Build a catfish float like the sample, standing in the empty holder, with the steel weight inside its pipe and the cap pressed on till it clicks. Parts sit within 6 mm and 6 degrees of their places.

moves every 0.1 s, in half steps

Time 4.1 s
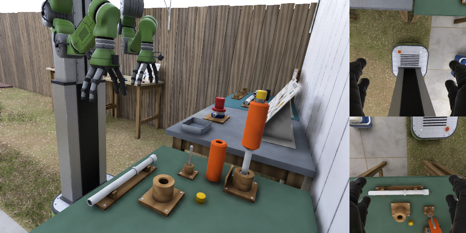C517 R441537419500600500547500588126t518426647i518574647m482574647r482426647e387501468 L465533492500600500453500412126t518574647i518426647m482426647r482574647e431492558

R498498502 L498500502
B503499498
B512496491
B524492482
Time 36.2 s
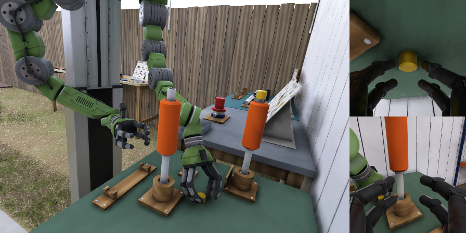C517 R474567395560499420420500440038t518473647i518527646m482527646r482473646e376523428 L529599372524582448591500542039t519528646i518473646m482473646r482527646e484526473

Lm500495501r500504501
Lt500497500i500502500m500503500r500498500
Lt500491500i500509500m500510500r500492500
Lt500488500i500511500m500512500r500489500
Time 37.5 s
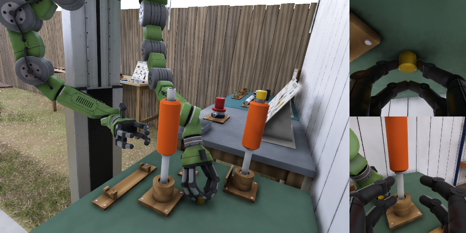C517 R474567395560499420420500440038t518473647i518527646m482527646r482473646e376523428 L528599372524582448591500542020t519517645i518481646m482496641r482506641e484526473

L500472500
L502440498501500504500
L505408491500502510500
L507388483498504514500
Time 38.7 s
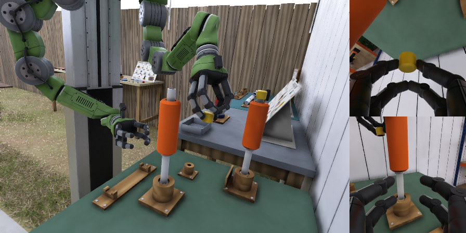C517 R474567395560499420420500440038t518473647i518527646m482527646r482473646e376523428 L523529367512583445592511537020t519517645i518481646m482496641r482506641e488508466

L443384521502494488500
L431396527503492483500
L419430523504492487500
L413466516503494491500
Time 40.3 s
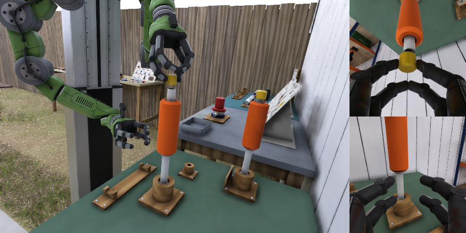C517 R474567395560499420420501440038t518473647i518527646m482527646r482473646e376523428 L499511372524582448591500542020t519517645i518481646m482496641r482506641e474503467

L501504504500500498500t500473486i500539478m500522486r500476486
L503506504
L503508504
L503510504500500498500
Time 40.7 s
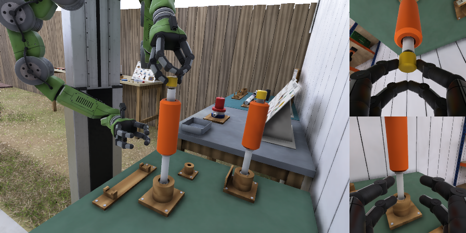C517 R474567395560499420420501440038t518473647i518527646m482527646r482473646e376523428 L499512372525582448591500542020t519517645i518481645m482496641r482506641e474504467

L503510504
L500510502
L500510502
L499510504
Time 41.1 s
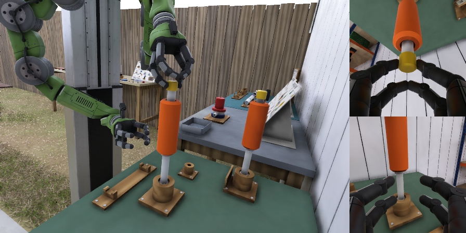C517 R474567395560499420420500440038t518473647i518527646m482527646r482473646e376523428 L499514372525582448591499542020t519517645i518481645m482496641r482506641e474506468

L499508504
L500508502
L500510502
Re500498500 L499510504e500514500
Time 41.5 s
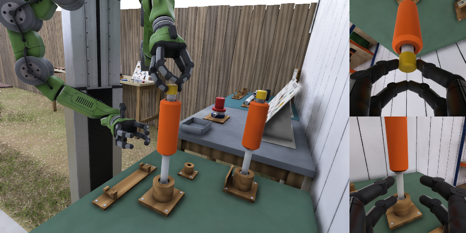C517 R474567395560499420420500440038t518473647i518527646m482527646r482473646e376523428 L499517372525582448591499542020t519517645i518481645m482496641r482506641e474507469

L499510504
L500510502
L500514502
L501518504
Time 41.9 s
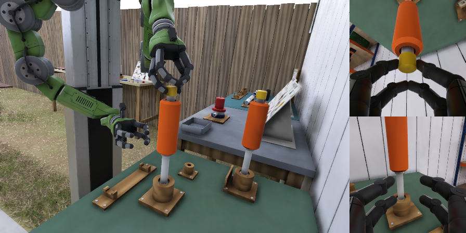C517 R474567395560499420420500440038t518473647i518527646m482527646r482473646e376523428 L499518372525581448591499542020t519517645i518481645m482496641r482506641e474509469

L501518504
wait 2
Lt500480492i500529487m500517491r500483491
Lt500494498i500509498m500505498r500495498
Lt500501500i500500501m500499500r500501500
L502514502t500501500i500499500
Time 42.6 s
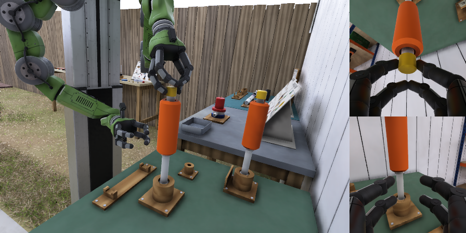C517 R474567395560499420420500440038t518473647i518527646m482527646r482473646e376523428 L499519372525581448591499542023t518518646i518480646m482495642r482507642e474509469

Lt500502500i500499500m500499500r500501500
Lt500502500i500499500m500498500r500502500
Lt500507500i500494500m500490502r500509502
L497498507t500511500i500489500m500481503r500517503
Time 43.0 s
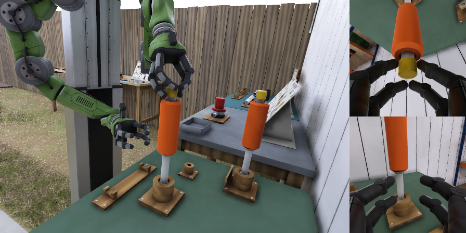C517 R474567395560499420420500440038t518473647i518527646m482527646r482473646e376523428 L500521372525582448591499542029t518522646i518477646m482492642r482511642e474510469

L488494524t500508501i500492500m500481504r500517504
L479490546i500496500m500486503r500513503
L467484570m500492502
L459476586r500504500
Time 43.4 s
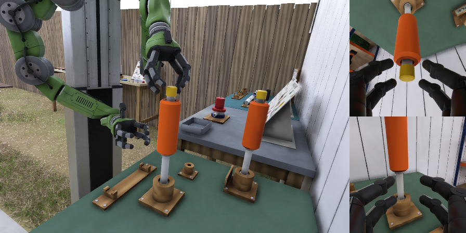C517 R474567395560499420420501440038t518473647i518527646m482527646r482473646e376523428 L495519380525581448591499542045t518530647i518470646m482473646r482528646e471512476

L463470585r500502500
L469468572m500498500
L476474552
L483482535m500499500
